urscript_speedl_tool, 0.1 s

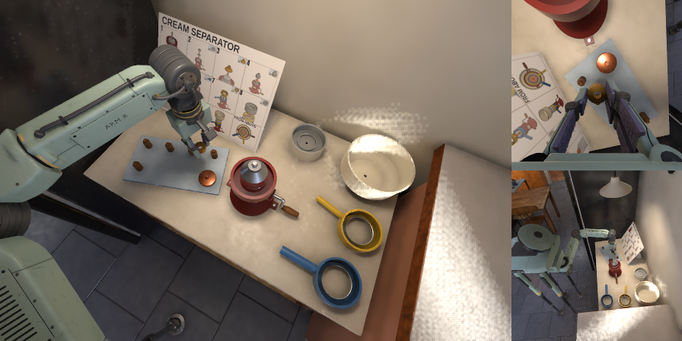R -131 545 342, 0 100 1, -72 1 -69, 29. Base. Camera 690, 4 90 44, 100 -4 0

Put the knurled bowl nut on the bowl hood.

speedl(in_tool([0.166, -0.021, -0.149, 0.00, -0.01, -0.93]), a=5)
rq_move(252)
set_base([0.000, 0.000, 0.00])
